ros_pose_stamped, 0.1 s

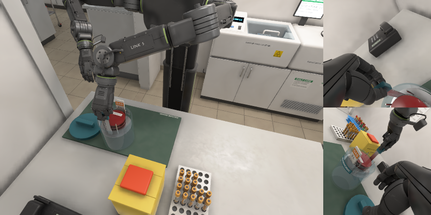R 433 -220 226, 16 13 -98, 76 62 21, 42, tips 13 12 104, 17 67 106, 3 67 105, -11 67 103, -23 69 92. L 598 -52 227, -9 -4 -99, -98 -19 10, 5, tips 13 -30 105, 20 -47 106, 6 -48 105, -9 -36 47, -18 -35 43. Base. Camera 912 297 711, -64 -27 -72, -40 91 2
right_pose: {position: {x: 0.4333, y: -0.2202, z: 0.2256}, orientation: {x: 0.427, y: 0.898, z: 0.096, w: 0.044}}
right_gripper: {position: 0.0419}
right_thumb: {thumb_x: 0.0129, thumb_y: 0.0122, thumb_z: 0.1042}
right_index: {index_x: 0.0172, index_y: 0.0669, index_z: 0.1056}
right_middle: {middle_x: 0.0029, middle_y: 0.0665, middle_z: 0.1055}
right_ring: {ring_x: -0.0109, ring_y: 0.0673, ring_z: 0.1026}
right_little: {little_x: -0.0230, little_y: 0.0689, little_z: 0.0921}
left_pose: {position: {x: 0.5984, y: -0.0519, z: 0.2268}, orientation: {x: 0.770, y: -0.635, z: -0.023, w: 0.047}}
left_gripper: {position: 0.0049}
left_thumb: {thumb_x: 0.0129, thumb_y: -0.0299, thumb_z: 0.1046}
left_index: {index_x: 0.0200, index_y: -0.0469, index_z: 0.1058}
left_middle: {middle_x: 0.0059, middle_y: -0.0479, middle_z: 0.1048}
left_ring: {ring_x: -0.0086, ring_y: -0.0363, ring_z: 0.0470}
left_little: {little_x: -0.0183, little_y: -0.0350, little_z: 0.0430}
base: {forward: 0.0000, left: 0.0000, turn_left: 0.000}

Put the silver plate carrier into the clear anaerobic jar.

right_pose: {position: {x: 0.4333, y: -0.2199, z: 0.2258}, orientation: {x: 0.427, y: 0.898, z: 0.096, w: 0.044}}
right_gripper: {position: 0.0420}
right_thumb: {thumb_x: 0.0130, thumb_y: 0.0121, thumb_z: 0.1042}
right_middle: {middle_x: 0.0029, middle_y: 0.0666, middle_z: 0.1055}
right_ring: {ring_x: -0.0109, ring_y: 0.0669, ring_z: 0.1026}
right_little: {little_x: -0.0226, little_y: 0.0681, little_z: 0.0919}
left_pose: {position: {x: 0.5981, y: -0.0517, z: 0.2030}, orientation: {x: 0.773, y: -0.633, z: 0.038, w: -0.024}}
left_gripper: {position: 0.0000}
left_thumb: {thumb_x: 0.0177, thumb_y: -0.0524, thumb_z: 0.0948}
left_index: {index_x: 0.0179, index_y: -0.0367, index_z: 0.1008}
left_middle: {middle_x: 0.0050, middle_y: -0.0402, middle_z: 0.1012}
left_ring: {ring_x: -0.0089, ring_y: -0.0357, ring_z: 0.0466}
left_little: {little_x: -0.0178, little_y: -0.0342, little_z: 0.0436}
